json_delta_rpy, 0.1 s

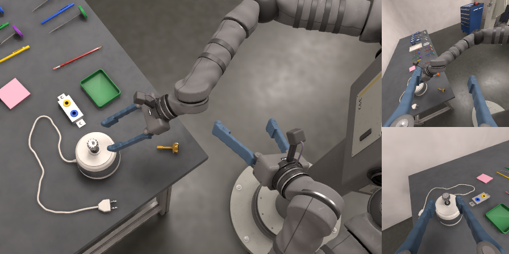R 719 149 177, 75 41 -52, 49 -87 0, 56. L 401 142 415, 53 -69 -50, -85 -39 -35, 124. Camera 504 512 1305, 1 -36 -93, -98 -21 7

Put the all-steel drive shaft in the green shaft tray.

{"right": {"position": {"x": 1.1, "y": 0.4, "z": -1.2}}}
